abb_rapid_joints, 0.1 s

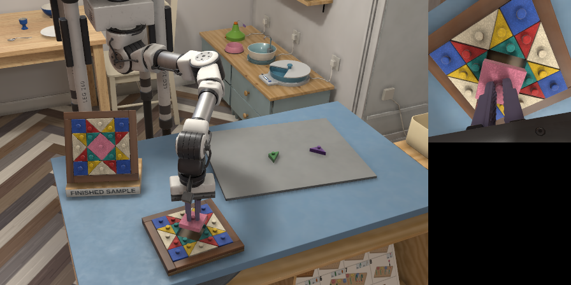R joints -32 100 102 68 76 84 -19, 874 -7 75, -1 1 -100, -26 -97 -1, 11. Torso joints 678. Base. Camera 1786 -343 936, -77 33 -54, 39 92 1
MoveAbsJ [-32.4,100.1,101.8,68.2,76.3,83.7,-18.9], vmax, fine, tool0;
g_MoveTo 10.7;
Set_torso [677.7];
Set_base [0.0,0.0,0.0];

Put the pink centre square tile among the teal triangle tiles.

MoveAbsJ [-32.0,99.6,102.1,68.0,76.7,83.1,-19.1], vmax, fine, tool0;
g_MoveTo 0.0;
Set_base [0.0,0.1,0.0];
